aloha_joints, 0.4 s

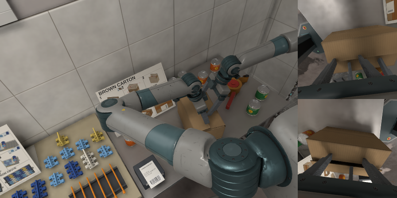R joints 80 25 -104 107 76 -53 -1, 539 24 194, 3 38 -93, -100 8 0, 110. L joints 72 37 -93 120 74 -68 -11, 477 67 206, -2 -30 -95, 100 -8 0, 79. Torso joints 871. Base. Camera -62 427 1077, 64 -12 -76, -30 -95 -10
[1.250, 0.653, -1.617, 2.096, 1.285, -1.189, -0.200, 0.62, 1.398, 0.439, -1.819, 1.860, 1.328, -0.924, -0.025, 0.86, 0.871, 0.000, 0.000, 0.000]

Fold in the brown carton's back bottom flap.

[1.228, 0.615, -1.631, 2.079, 1.245, -1.190, -0.167, 0.62, 1.396, 0.436, -1.821, 1.856, 1.328, -0.923, -0.026, 0.86, 0.871, 0.000, 0.000, 0.000]
